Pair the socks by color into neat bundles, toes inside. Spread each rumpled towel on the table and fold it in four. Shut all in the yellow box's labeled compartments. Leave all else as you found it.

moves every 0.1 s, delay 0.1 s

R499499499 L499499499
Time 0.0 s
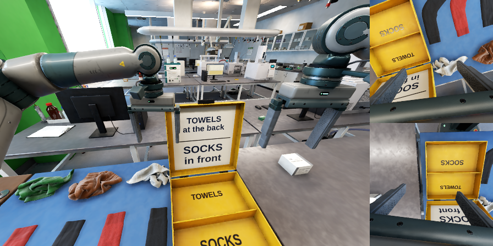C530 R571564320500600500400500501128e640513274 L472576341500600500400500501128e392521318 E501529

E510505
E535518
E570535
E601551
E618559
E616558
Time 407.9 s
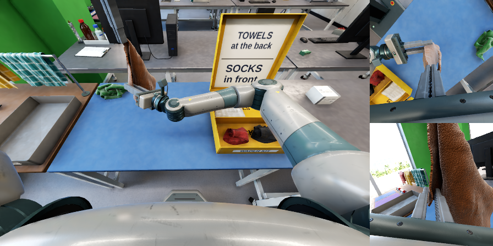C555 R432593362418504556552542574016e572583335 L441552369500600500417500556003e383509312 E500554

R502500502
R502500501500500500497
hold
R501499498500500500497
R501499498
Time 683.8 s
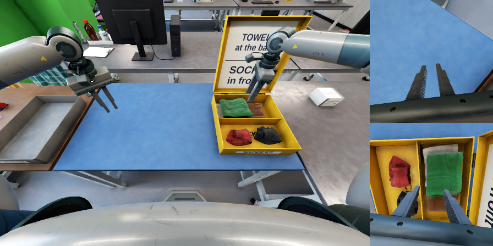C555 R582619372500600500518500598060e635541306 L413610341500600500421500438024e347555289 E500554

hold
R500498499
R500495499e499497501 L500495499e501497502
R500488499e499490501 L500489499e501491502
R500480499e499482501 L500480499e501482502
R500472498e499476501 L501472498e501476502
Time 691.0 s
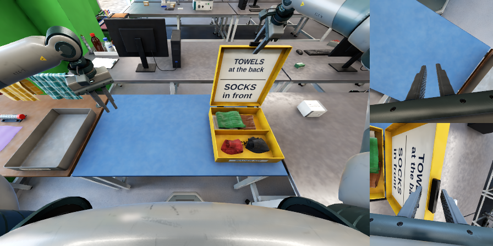C555 R594584433500586551501449586046e621534317 L413610341500600500421500438024e347554289 E500554

R501498480501500500500
R500498479501500500500
R500499478501500500500
R499500479501500500500e512498489
R499501481
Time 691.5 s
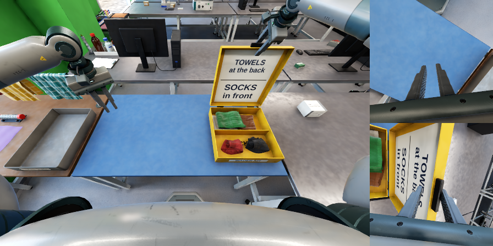C555 R594583425501585553500447585047e628534311 L413610341500600500421500438024e347554289 E500554

R499502484500500500500
hold
R500503493499499500500
hold
R500504497
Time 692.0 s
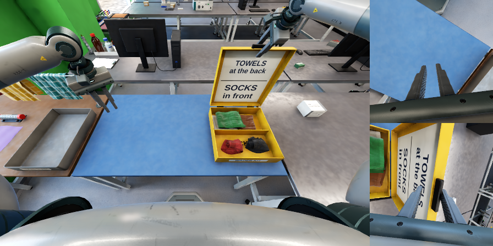C555 R594583422500584554500446584047e631533308 L413610341500600500421500438024e347554289 E500554

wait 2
R500505493
R500506488
R500507483
R500508480
R500510479
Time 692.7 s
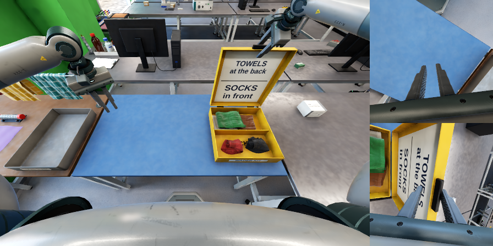C555 R594582419500583555500445583048e634533306 L413610341500600500421500438024e347554289 E500554

R500512479
R500514478
R500516477
R500518475
R500520474
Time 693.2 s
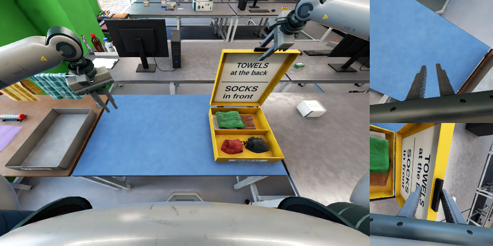C555 R594582412501582557500443582049e639534301 L413610342500600500421500438024e347555290 E500554

R500522472495499500500
R500524471495499500507
R500526470496499500500e511505486
R500527469495499500500
R500529468495499500500
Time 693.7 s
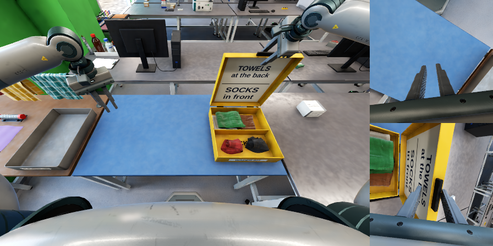C555 R594582402501579561500439579050e646536293 L413610342500600500421500438024e347555291 E500554

R500530468495499500500
R500531469495499500500
R500533470495499500500
R500534471495499500500
R500535471495499500500
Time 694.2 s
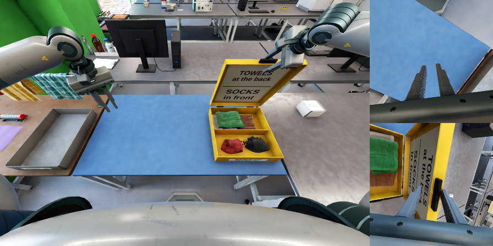C555 R594584390501575566501434575050e653540283 L413610343500600501421500438024e348555292 E500554

R500536473495499500500
R500537475495499500500
R500537478495499500500
R500537480494499500500
R500537482493499500500
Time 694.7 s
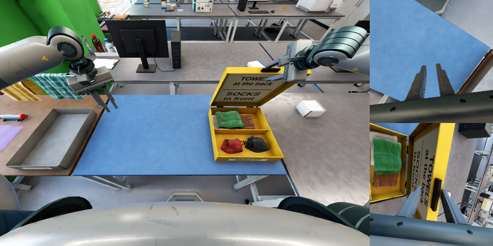C555 R594588378501570572501428570050e658545274 L413610343500600501421500438024e348555292 E500554

R500536484493499500500
R500536486
R500536488492499499500
R500535489
R500535491492499500500
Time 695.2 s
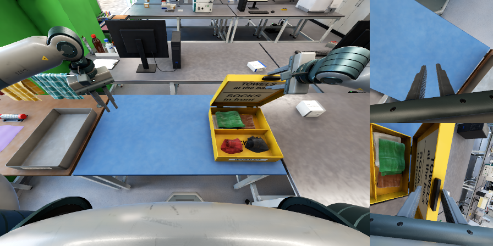C555 R594592370501567574501426567050e660548268 L413609343500600501421500438024e348555293 E500554

R500534492
R500533494492499500500
R500531499
hold
R500527507
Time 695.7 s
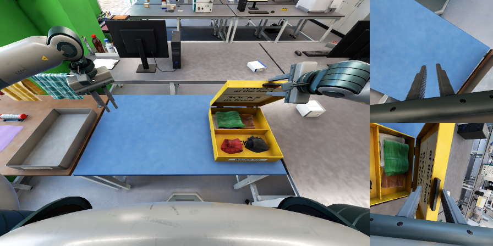C555 R594595364501566575501425566049e661550264 L413609343500600501421500438024e347555293 E500554

hold
hold
R500524508490499499500
R500523507489499499500
R500520506488498499500
R499518504488498500500e496492512
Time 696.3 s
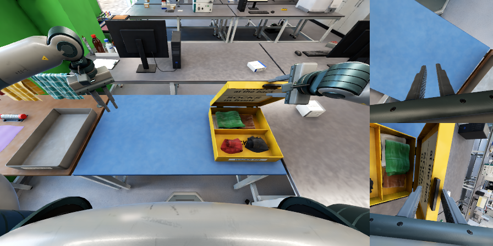C555 R594595363501567574501426567049e661549264 L413609343500600501421500438024e348555293 E500554

R499516504489498500500
R499514504490498499500
R499514504
hold
R499515504494499500500
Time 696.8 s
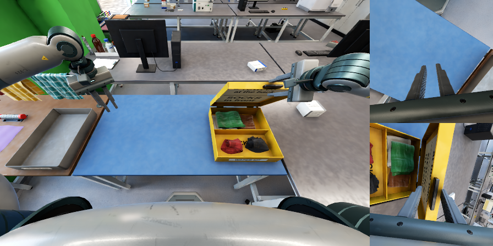C555 R594594362500572570500430572048e661547264 L413610343500600501421500438024e347555292 E500554

hold
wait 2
R499513504
R499511503
R499508501
R499505500
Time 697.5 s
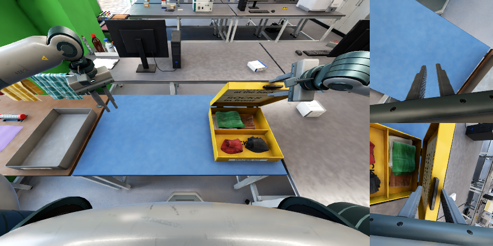C555 R594594361500573569500431573047e661547264 L413610342500600500421500438024e347555291 E500554

R499502499
R499500497
R499498496
R499497496
R499496496
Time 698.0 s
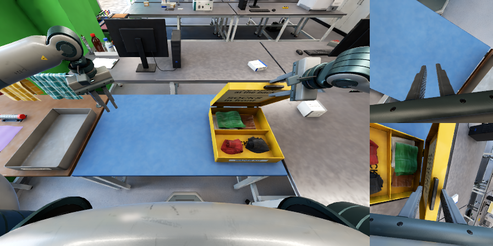C555 R593594359500575566499434575046e660546262 L413610342500600500421500438024e347554290 E500554

hold
hold
R500499499
hold
hold
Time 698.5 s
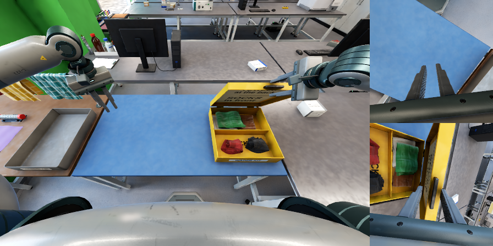C555 R594593359500575566499434575046e661546262 L413610341500600500421500438024e347554290 E500554

L500500499
hold
R500498497
R500496497
R500494496
R499493496
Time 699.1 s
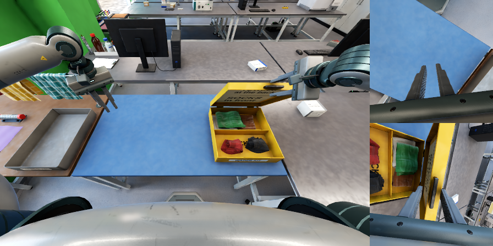C555 R594592358500575566499434575046e661546261 L413610341500600500421500438024e347554290 E500554

hold
hold
hold
hold
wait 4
R500500499501500500528
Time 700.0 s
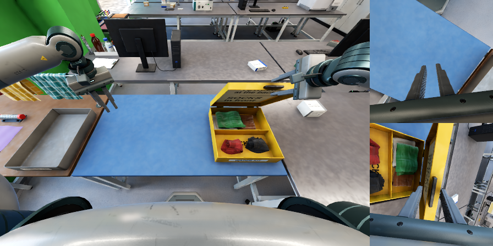C555 R593591358500575566499434575046e661546261 L413610341500600500421500438024e347555290 E500554

R500499500
R500499502502500500500
R500498503502500500500
R500498503503501500500
R499497503503501500500
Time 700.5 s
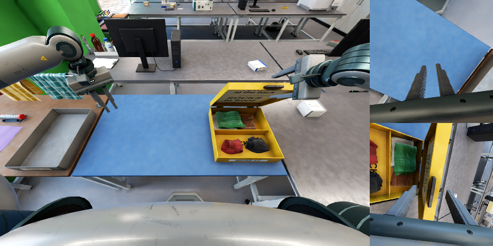C555 R594591359500574568500432574074e661546261 L413610341500600500421500438024e347555290 E500554

R499497502
R499498502502500500500
R500498501
R500499500
hold
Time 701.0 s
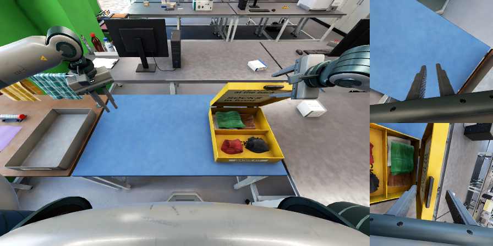C555 R593591360500572569500431572074e661546261 L413610341500600500421500438024e347555290 E500554

hold
R500499499
R500499500 B499500500
R501499502 B497501500
R501499504 B495502500
R502499505 B494503500
R502498506 B493503500
